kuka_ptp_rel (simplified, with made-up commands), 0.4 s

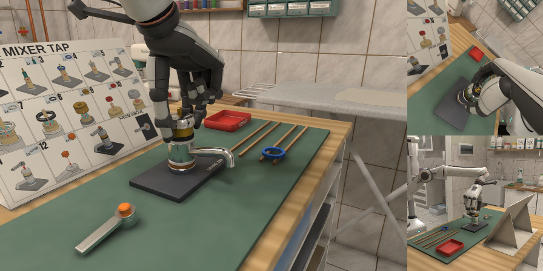R joints -45 41 52 -80 129 66, 602 357 118, 0 0 -100, 33 -94 0, 64, tips 21 24 177, 33 109 178, 9 109 178, -14 57 94, -30 55 84. Torso joints 367. Camera 181 697 296, 68 -65 -35, -69 -72 -2

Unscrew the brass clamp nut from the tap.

PTP_REL {A1 0.00, A2 0.06, A3 -0.08, A4 -0.02, A5 0.02, A6 -0.03}
GRIP(51.6)
SET_thumb({thumb_x 0.0, thumb_y 7.2, thumb_z 0.0})
SET_index({index_x -0.3, index_y -5.4, index_z 0.0})
SET_middle({middle_x 0.0, middle_y -6.0, middle_z 0.0})
